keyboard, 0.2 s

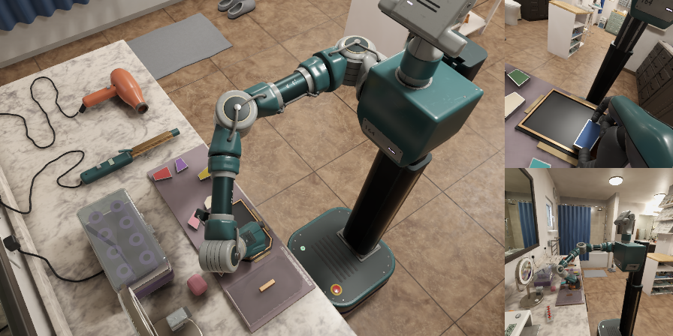R -14 1017 467, -17 95 25, 82 -1 57, 28, tips 16 18 107, 16 76 108, 6 45 62, -10 42 56, -22 42 51. Base. Camera 1047, 1 82 57, 100 -1 0

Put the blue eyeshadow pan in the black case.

> f3 x15
